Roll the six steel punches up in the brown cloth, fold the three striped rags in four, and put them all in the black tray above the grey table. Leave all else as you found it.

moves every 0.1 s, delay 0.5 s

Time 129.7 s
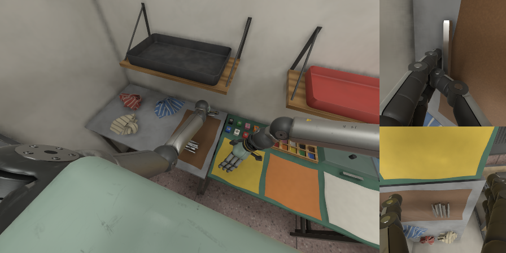C555 R548664320469594513461500408126t500425645i523574647m500574647r477574647e618554271 L524686407518583553473556422000t500476636i523490655m500467656r477491655e473624297 E523554

L496499493t500494495
L496499493t500494494m500511500
L497499495t500493493
Lt500495494
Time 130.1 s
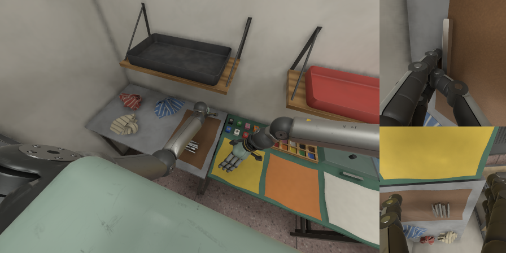C555 R548664320469594513461500408126t500425645i523574647m500574647r477574647e618554271 L522686404518583553472556422000t500475636i523490655m500467656r477491655e472626293 E523554

Lm500512499
L500499499t500494495m500513499
Lm500511499
Lt500492493
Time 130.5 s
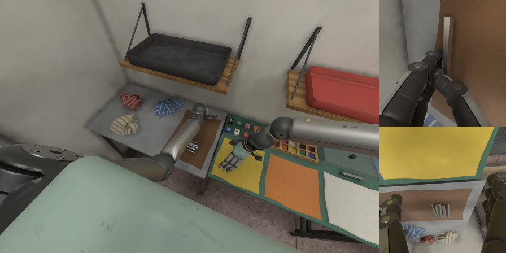C555 R548664320469594513461500408126t500425645i523574647m500574647r477574647e618554271 L521686401519583553471556422000t500475636i523490655m500466656r477491655e470628290 E523554

Lt500492494
L500499499t500490492
Lt500493495
Lm500511499
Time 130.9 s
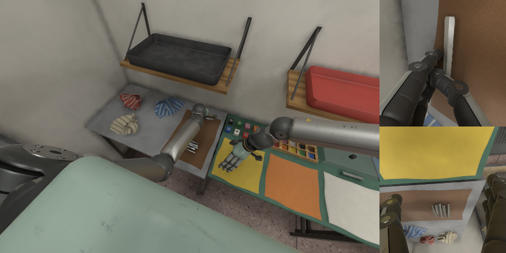C555 R548664320469594513461500408126t500425645i523574647m500574647r477574647e618554271 L521686401519583553471556422000t500476637i523490655m500468656r477491655e470628290 E523554

Lt500493494
Lt500494495m500511498
Lt500493494m500511499
L499499498500502500500
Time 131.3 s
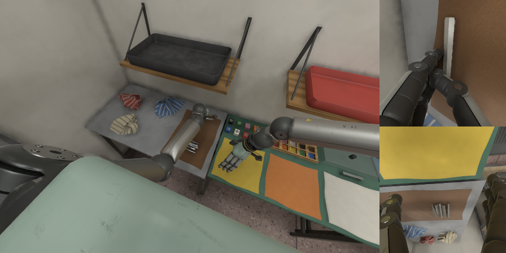C555 R548664320469594513461500408126t500425645i523574647m500574647r477574647e618554271 L521686401519583553471556422000t500475636i523490655m500467656r477491655e470628290 E523554

L499499493499505500500t500494494
L498499490498508500500
L497498489498509501500m500512500
L496499488498508501500
L495499487
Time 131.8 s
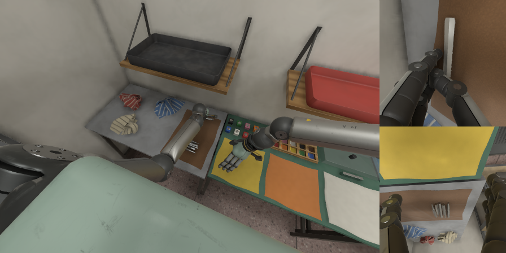C555 R548664320469594513461500408126t500425645i523574647m500574647r477574647e618554271 L522686401519583552471556422000t500474636i523490655m500467656r477491655e470628290 E523554

L494499486499502500500
L493499486499501501500t500494495m500511499
L492499486m500513498
L492499487499500501500t500493494m500512499
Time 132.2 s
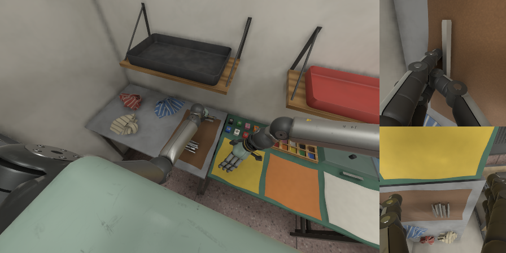C555 R548664320469594513461500408126t500425645i523574647m500574647r477574647e618554271 L521685397524585548461553425000t500475636i523490655m500466656r477491655e468630287 E523554

L492499486498501501500t500494495m500511499
L492499487t500493494
L492499487499500500500t500495495
L492499486499500500500t500493493
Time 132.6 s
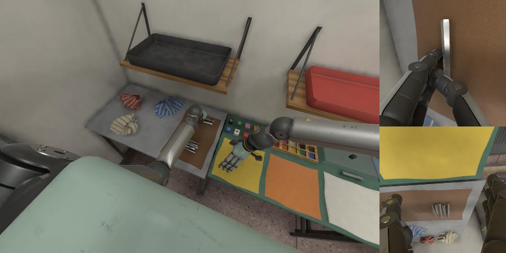C555 R548664320469594513461500408126t500425645i523574647m500574647r477574647e618554271 L518685391525585546459552425000t500475636i523490655m500467656r477491655e465633282 E523554

L492499486499501501500t500495495
L492499486498501501500
L492499487
L492499487499500501500t500492494
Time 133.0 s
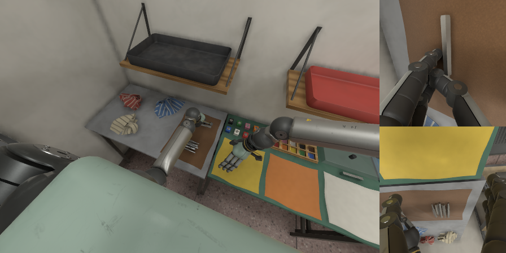C555 R548664320469594513461500408126t500425645i523574647m500574647r477574647e618554271 L515685386524587544458550425000t500475636i523490655m500467656r477491655e463635277 E523554

L492499487499500501500t500491492
L491499486t500493494
L491499486499501501500t500493494
L492499486498501501500t500493495
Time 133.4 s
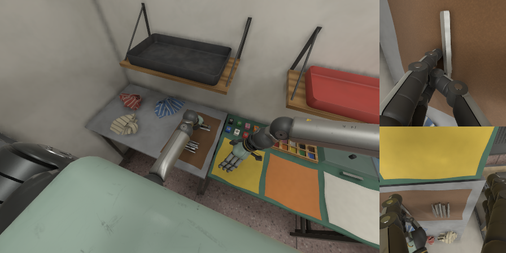C555 R548664320469594513461500408126t500425645i523574647m500574647r477574647e618554271 L512685380524588542457548424000t500475636i523490655m500467656r477491655e461636272 E523554

L492499487t500495496
L492500487499500501500t500493495m500512499
L493499487499500501500t500493494
L493499488499498500500t500495495
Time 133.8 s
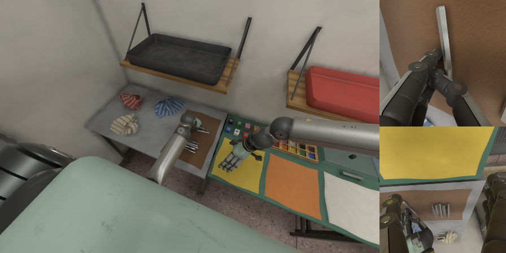C555 R548664320469594513461500408126t500425645i523574647m500574647r477574647e618554271 L508685374523588541456547423000t500474636i523490655m500467656r477491655e458637267 E523554

L495499490499496500500m500512499
L496499490499494501500
L496499490499494501500m500511500
L495499491499494500500t500495495m500511500
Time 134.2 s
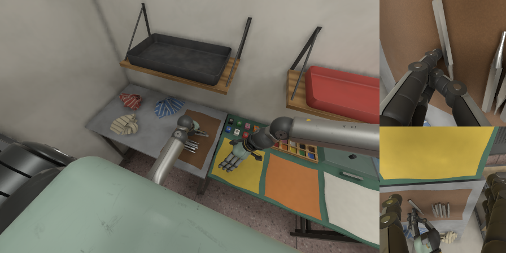C555 R548664320469594513461500408126t500425645i523574647m500574647r477574647e618554271 L505685368522589539455545423000t500474636i523490655m500467656r477491655e455638263 E523554

L496500491500496500500
L497500492500498500500
L498499493500499500500
L497499494500499500500m500511499
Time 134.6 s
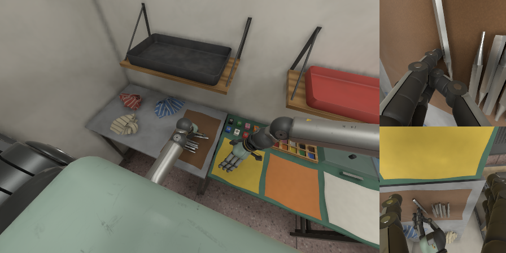C555 R548664320469594513461500408126t500425645i523574647m500574647r477574647e618554271 L503685364519590539460543419000t500475636i523490655m500467656r477491655e450639261 E523554

L497499493500499500500t500493494
L497499493m500513498
L498499494m500511499
Lt500492494i500501500
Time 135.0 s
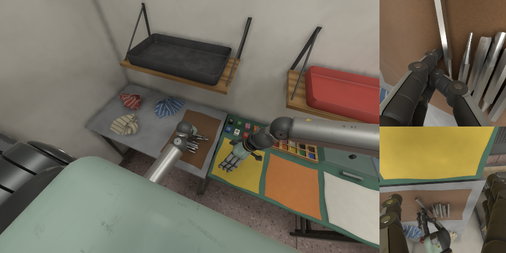C555 R548664320469594513461500408126t500425645i523574647m500574647r477574647e618554271 L501685361517590539464543417000t500475636i523490655m500467656r477491655e447639259 E523554

L499500499t500495496
Lt500493494
Lt500494495
hold
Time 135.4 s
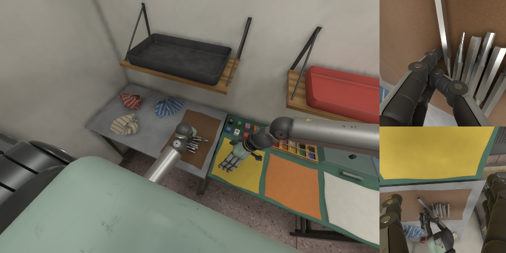C555 R548664320469594513461500408126t500425645i523574647m500574647r477574647e618554271 L500685358516590540465543417000t500475636i523490656m500467656r477491655e445639258 E523554

Li500502500m500511499
Li500501500
hold
Li500498500
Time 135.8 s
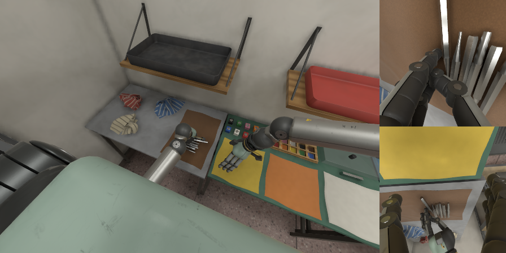C555 R548664320469594513461500408126t500425645i523574647m500574647r477574647e618554271 L500685358516590539465543417000t500475636i523490656m500467656r477491655e445639257 E523554

Li500500499
Li500498500
Lt500494494i500497500
Lm500511500e494501506
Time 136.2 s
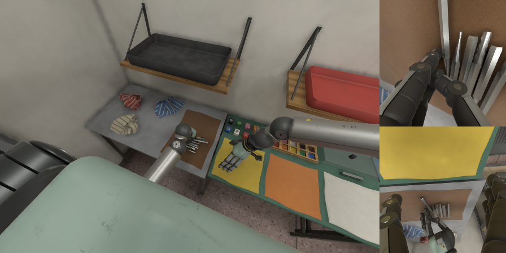C555 R548664320469594513461500408126t500425645i523574647m500574647r477574647e618554271 L500685358516590539465543417000t500475636i523490656m500467656r477491655e445639257 E523554

Le485501510
Li500494500e483500512
L499499500500500500500i500493500e484498512
Li500493500e486497513
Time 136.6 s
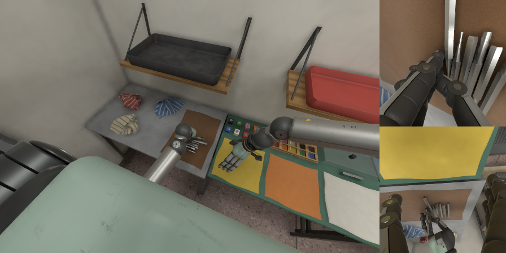C555 R548664320469594513461500408126t500425645i523574647m500574647r477574647e618554271 L500685358516590539465543417000t500474636i523495655m500467656r477491655e445639257 E523554

Lt500494495i500493501m500512499e487497513
L499499499t500493494i500495501e488497514
Lt500495496m500514498e489497515
Lt500494495i500495501m500511499e489496517
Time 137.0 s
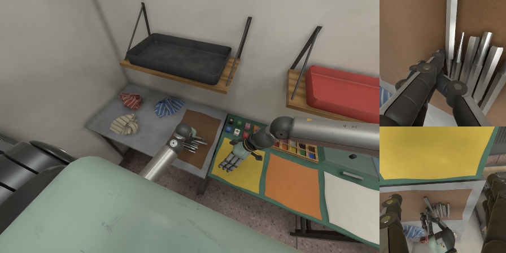C555 R548663320469594513461500408126t500425645i523574647m500574647r477574647e618554271 L500685358516590540465543417000t500475636i523495655m500466656r477491655e437638262 E523554

L500497500500499500500t500493495e493496515
L502492501t500493494i500495501m500511499e503499508
L506488500499500499500i500495501e513503500
L511489497498500497500t500494495i500495501
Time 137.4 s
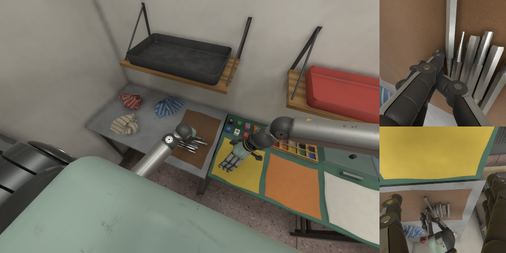C555 R548664320469594513461500408126t500425645i523574647m500574647r477574647e618554271 L500685358516590540465543417000t500475636i523495655m500467656r477491655e430637268 E523554

L515492493497500494500i500495501
L519497489495501492500i500497500
L523501486494501490500i500497500
L524502485494500489500
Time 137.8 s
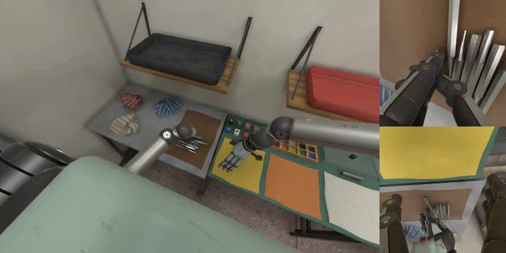C555 R548664320469594513461500408126t500425645i523574647m500574647r477574647e618554271 L501682358516591539465543416000t500474636i523494655m500467656r477491655e430636272 E523554

L524502484493500489500
L523503485493500489500t500494494i500495501
L521504487494500490500m500511500
L513507491
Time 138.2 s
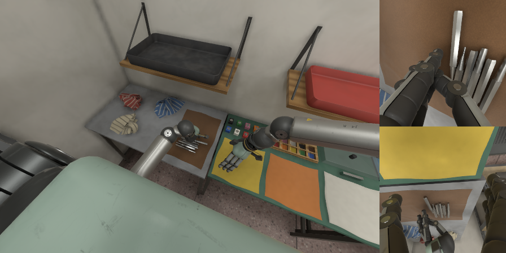C555 R548664320469594513461500408126t500425645i523574647m500574647r477574647e618554271 L509680355525591534469541414000t500474636i523492656m500467656r477491655e443639264 E523554

L505510495499500498500i500495501
L500511498t500494495i500495501m500512499
L500511498t500492495i500495501m500514499
L500512498t500491494i500497500m500515499
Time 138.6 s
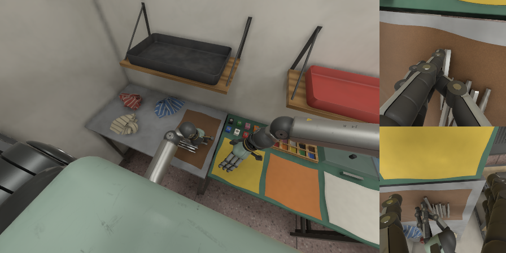C555 R548664320469594513461500408126t500425645i523574647m500574647r477574647e618554271 L519682348540588525476536410000t500474636i523495655m500466656r477490655e459638257 E523554

Lt500488491i500497500m500515500r500501500
Lt500490494m500516500r500502500
Lt500491495m500518500
Li500495501r500502500
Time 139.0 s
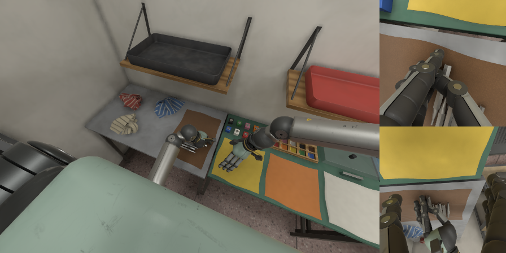C555 R548664320469594513461500408126t500425645i523574647m500574647r477574647e618554272 L522684347543587524477537410000t500474636i523493656m500466656r477490655e457638257 E523554

hold
Lt500491494
Lt500490493i500495501r500499500
Lt500491494i500495501
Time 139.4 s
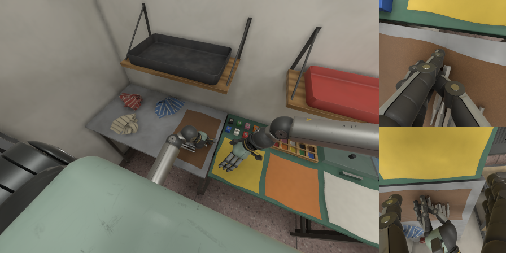C555 R548664321469594513461500408126t500425645i523574647m500574647r477574647e618554272 L522684348543587525477538410000t500473637i523495655m500463657r477490656e455639257 E523554

Li500495501
Lt500492494i500495501m500522499r500501500
Li500497500r500502499
L500506500i500497500
